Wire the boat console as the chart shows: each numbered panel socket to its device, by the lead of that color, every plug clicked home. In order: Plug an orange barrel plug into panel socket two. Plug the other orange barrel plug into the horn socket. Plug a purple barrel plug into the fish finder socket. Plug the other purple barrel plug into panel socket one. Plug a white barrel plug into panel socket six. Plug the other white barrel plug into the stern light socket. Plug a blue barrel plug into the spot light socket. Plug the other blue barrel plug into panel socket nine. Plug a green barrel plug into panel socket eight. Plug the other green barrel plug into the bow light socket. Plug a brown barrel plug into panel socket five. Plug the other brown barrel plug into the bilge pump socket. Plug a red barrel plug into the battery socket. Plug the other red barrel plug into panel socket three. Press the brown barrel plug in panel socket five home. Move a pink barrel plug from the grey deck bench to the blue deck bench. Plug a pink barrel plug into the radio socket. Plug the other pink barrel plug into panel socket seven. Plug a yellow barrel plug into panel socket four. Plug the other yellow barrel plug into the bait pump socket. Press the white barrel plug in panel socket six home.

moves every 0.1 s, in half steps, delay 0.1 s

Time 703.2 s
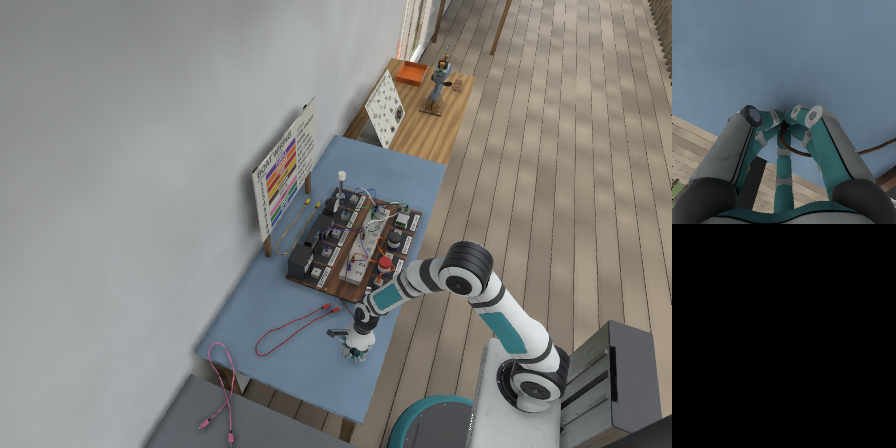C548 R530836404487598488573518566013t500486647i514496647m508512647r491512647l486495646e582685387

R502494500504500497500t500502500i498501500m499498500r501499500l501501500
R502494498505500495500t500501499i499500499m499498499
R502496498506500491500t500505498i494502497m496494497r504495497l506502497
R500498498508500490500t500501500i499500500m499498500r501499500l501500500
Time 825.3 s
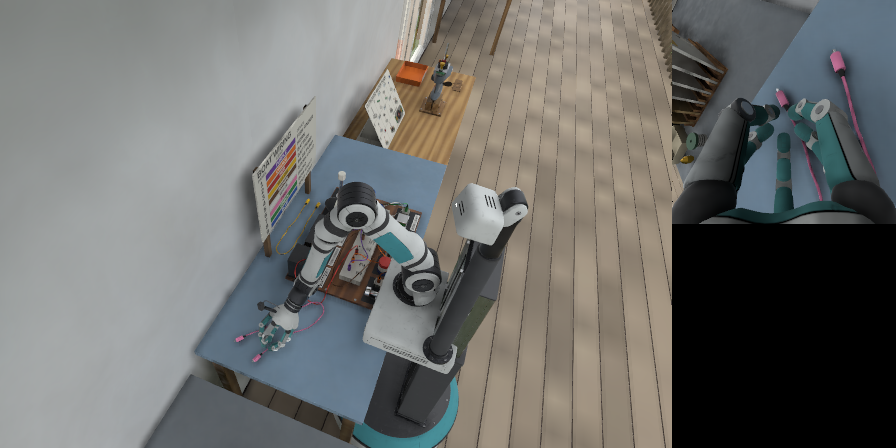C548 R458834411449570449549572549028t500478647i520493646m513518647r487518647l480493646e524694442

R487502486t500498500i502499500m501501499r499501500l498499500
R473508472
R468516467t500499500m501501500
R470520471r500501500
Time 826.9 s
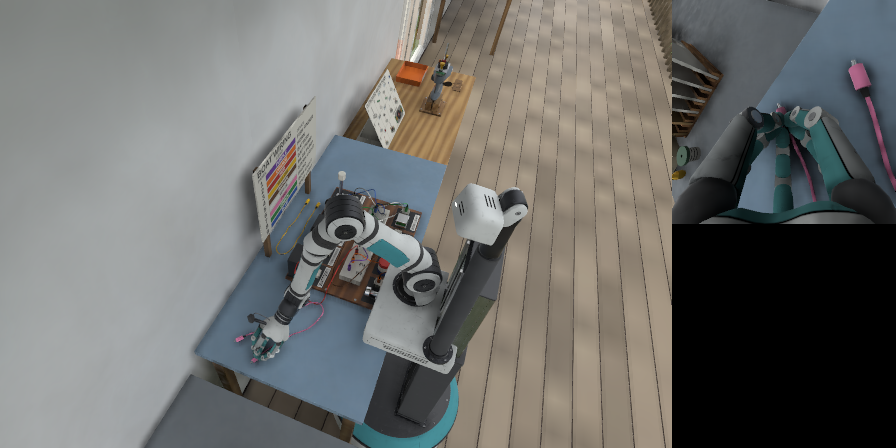C548 R450841404449569449549572549009t500489645i511497645m510510646r491509646l489496645e516701437

Rt500504498l506502497
Ri494502497
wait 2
R502494500
R502490500
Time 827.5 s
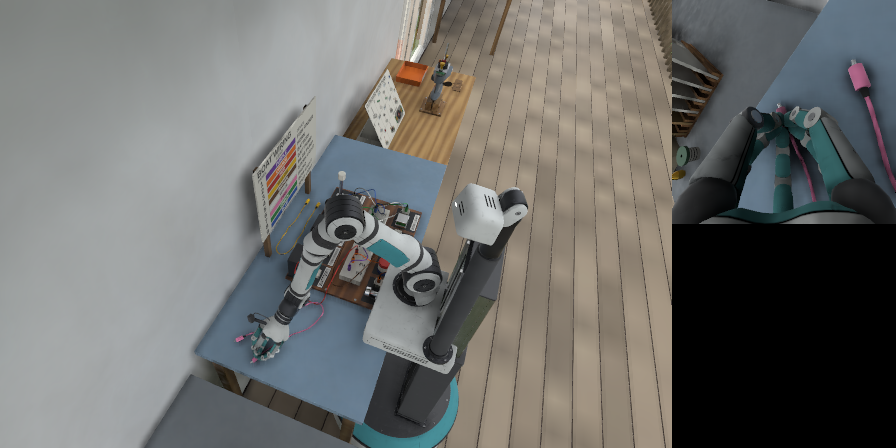C548 R450841404449569449549572549008t500490645i510497645m510509645r491509646l490496645e516701437

R502486502
R502484502498498500500
R499484506493490495500
R498486513488482488500
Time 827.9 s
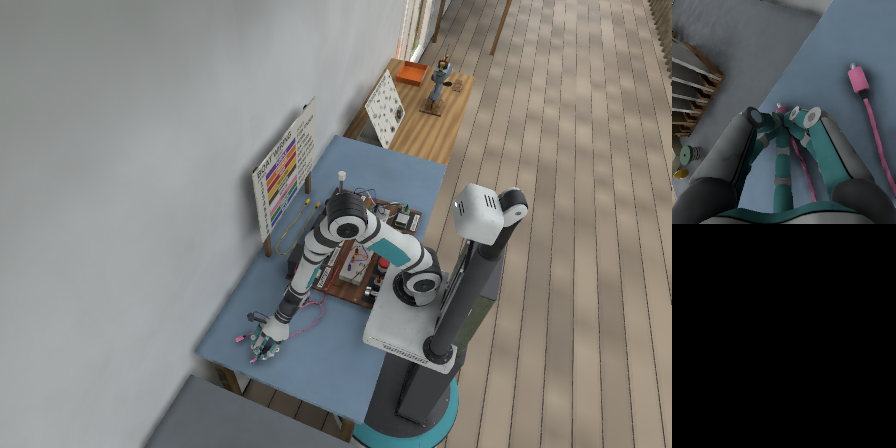C548 R450839404450569448549572549008t500490645i510497645m510509645r491509646l490496645e517700438

R499488518487476482500
R499490518492472479500
R499490516500470478500
R499490514508468478500
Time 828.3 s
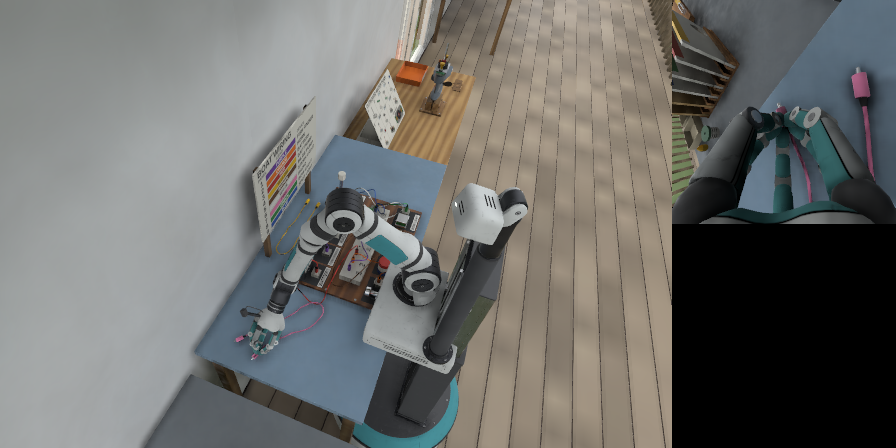C548 R450836406468570436549570552008t500490645i510497645m510509645r491509646l490496645e516702444

R499488514516466479500
R498488513525464479500
R499488508535464481500
R501488504543464482500
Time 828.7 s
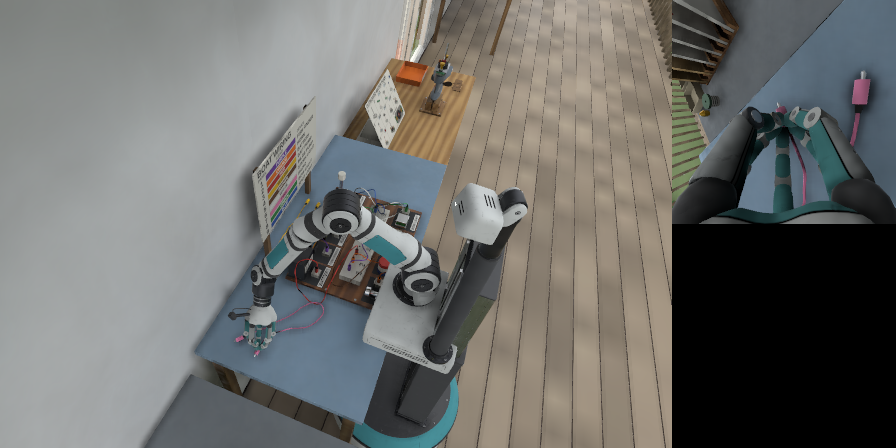C548 R449834410500582443542552574008t500490645i510497645m510509645r491509646l490496645e514703442

R500486498548466485500
R501488494553468490500
R504490489556470494500
R508492486557470498500
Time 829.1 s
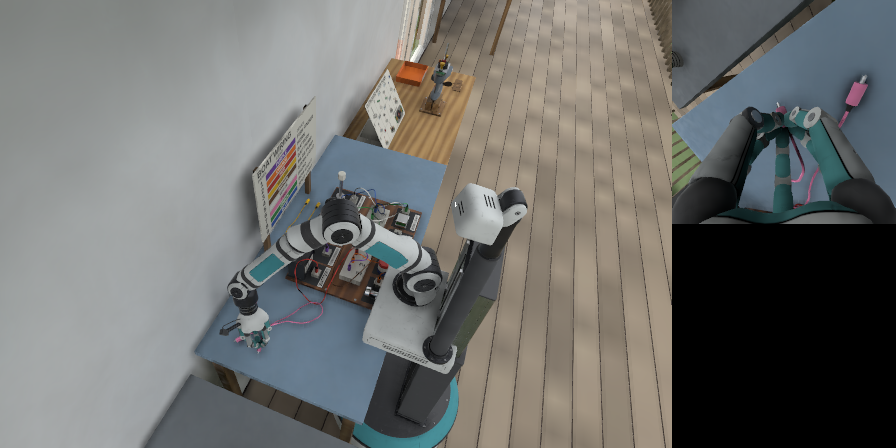C548 R450833410517595474527521594008t500490645i510497645m510509645r491509646l490496645e514704434

R509496484556472504500
R511498482556472508500
R514502479557472510500
R516504479555472514500t500503498i496500498m494496497r506495496l505502497
